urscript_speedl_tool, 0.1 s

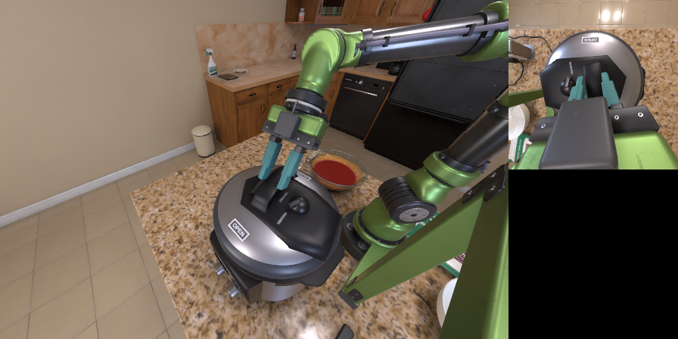R 38 230 228, -34 84 -42, -79 -1 61, 32. Camera 552, 0 68 74, 100 0 0

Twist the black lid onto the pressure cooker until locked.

speedl(in_tool([-0.005, -0.004, 0.008, -0.28, 0.00, 0.44]), a=5)
rq_move(255)
